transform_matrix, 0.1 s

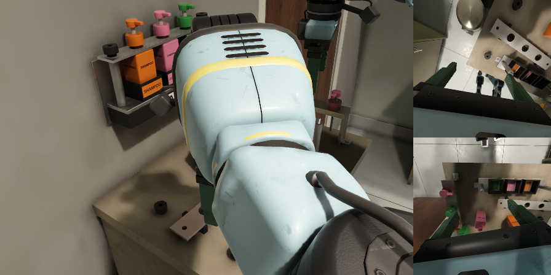R 456 -181 1016, 0 0 -100, 0 100 0, 110. L 519 182 979, 0 0 -100, 0 -100 0, 110. Base. Camera 377 534 1309, 37 -76 -54, -91 -40 -6
right matrix: -1.000 0.000 0.001 0.456 0.000 1.000 0.001 -0.181 -0.001 0.001 -1.000 1.016; gripper: 0.110
left matrix: 1.000 0.000 0.000 0.519 0.000 -1.000 0.001 0.182 0.000 -0.001 -1.000 0.979; gripper: 0.110
base: 0.000 0.000 0.000

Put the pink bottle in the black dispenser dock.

right matrix: -1.000 0.001 0.000 0.456 0.001 1.000 0.000 -0.181 0.000 0.000 -1.000 1.016
left matrix: 1.000 0.000 0.000 0.519 0.000 -1.000 0.000 0.182 0.000 0.000 -1.000 0.979
base: 0.024 0.032 -0.059
